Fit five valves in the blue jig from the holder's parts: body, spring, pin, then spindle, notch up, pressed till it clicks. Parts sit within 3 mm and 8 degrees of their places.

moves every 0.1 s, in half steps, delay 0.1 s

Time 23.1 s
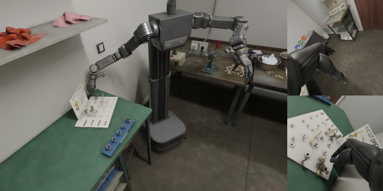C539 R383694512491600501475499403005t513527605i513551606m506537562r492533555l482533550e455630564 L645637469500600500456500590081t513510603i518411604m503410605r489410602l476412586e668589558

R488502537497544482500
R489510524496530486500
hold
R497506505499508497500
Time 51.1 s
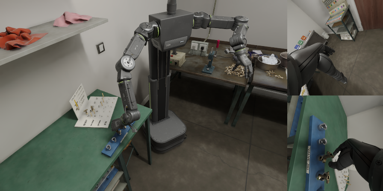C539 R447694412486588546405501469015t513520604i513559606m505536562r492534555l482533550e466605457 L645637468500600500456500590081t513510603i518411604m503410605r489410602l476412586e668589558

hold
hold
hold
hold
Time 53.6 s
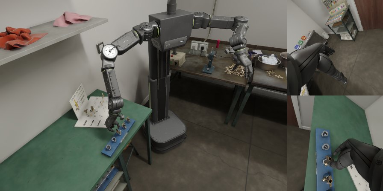C539 R445693409527595512411530464013t513522605i513557605m505537562r492533555l482533550e444595469 L645637468500600500456500590081t513510603i518411604m503410605r489410602l476412586e668589558

R504522509
R504516509
hold
hold
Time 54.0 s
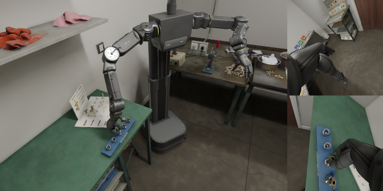C539 R445697410527595512411530465013t513522605i513557605m505537562r492533555l482533550e445597469 L644637468500600500456500590081t513510603i518411604m503410605r489410602l476412586e668589558

Rt500504500i500497500
Rt500506500i500495500
Ri500495500
Rt500505500i500494500
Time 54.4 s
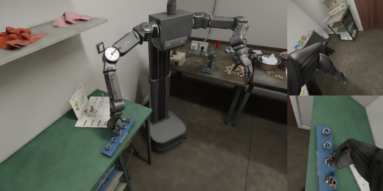C539 R445697410527596512411530465007t513525605i513554606m505537562r492533555l482533550e445597469 L645637468500600500456500590081t513510603i518411604m503410605r489410602l476412586e668589558

Rt500500499i500494500
Rt500499500
Rt501505498i501495498m500500499
Rt501509498i501495498m500500497r500500498l500500498
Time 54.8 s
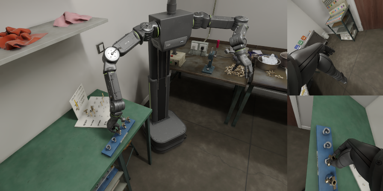C539 R445697410527596512411530465006t512525605i513550606m505537562r492533555l482533550e445597469 L644637468500600500456500590081t513510603i518411604m503410605r489410602l476412586e668589558

Rt501511498i501495498
Rt501509498m500500497r500500497l501500498
Rt500507499i501493498m500500497l501500498
Rr500500498
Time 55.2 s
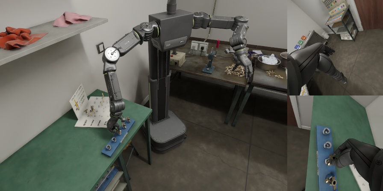C539 R445697410527596512411530465003t513528604i513550606m505537559r492533553l482533548e445597469 L645637468500600500456500590081t513510603i518411604m503410605r489410602l476412586e668589558

Rt500506498i501494498m500500498r500501498l500501498
Rt501505498i501495498
hold
hold
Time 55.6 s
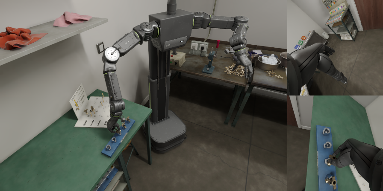C539 R445697410527596512411530465004t512527604i514550605m505537557r492534551l482534546e445597469 L645637468500600500456500590081t513510603i518411604m503410605r489410602l476412586e668589558

hold
R501486503
R501474503
R499466502
